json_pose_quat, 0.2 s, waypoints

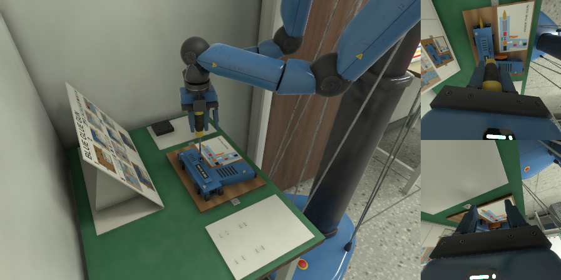R 366 -247 827, 9 49 -87, -98 18 0, 60. L 455 -81 966, 0 0 -100, -98 20 0, 30. Base. Camera 661 542 1432, -28 -73 -62, -93 37 -1
{"right": {"position": [0.366, -0.247, 0.827], "rotation": [0.198, -0.617, 0.743, 0.167], "gripper": 0.060}, "left": {"position": [0.455, -0.081, 0.966], "rotation": [0.001, 0.633, -0.774, 0.000], "gripper": 0.030}, "base": [0.000, 0.000, 0.000]}

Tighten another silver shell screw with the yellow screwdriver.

{"left": {"position": [0.454, -0.081, 0.962], "rotation": [0.000, 0.505, -0.863, 0.001], "gripper": 0.000}}
